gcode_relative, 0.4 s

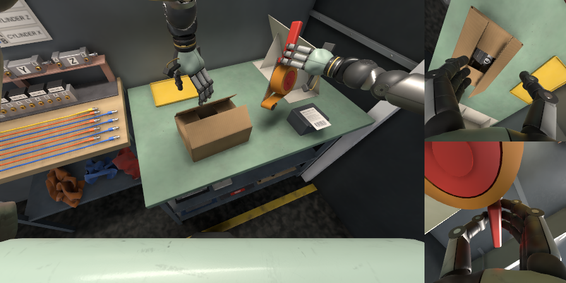R 742 -287 296, 79 59 -17, -49 77 41, 16, tips 0 -17 144, 23 17 146, 0 16 146, -23 16 146. L 596 67 245, -3 -2 -100, 58 81 -3, 92, tips 0 56 145, 23 -54 146, 0 -54 146, -23 -55 147. Base. Head 0 55. Camera 127 -3 623, 57 0 -82, 0 -100 0

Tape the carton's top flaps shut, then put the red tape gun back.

T1 G91 G1 X0.1 Y0.3 Z0.0 A0.0 B0.0 C0.0 S0.7
T1 M100 (thumb) 0.0 -1.1 0.0
T1 M100 (index) 0.0 -1.1 -0.4
T2 G91 G1 X0.1 Y0.3 Z-0.1 A0.0 B0.0 C0.0 S92.5
M100 (base) -19.5 105.6 -10.8
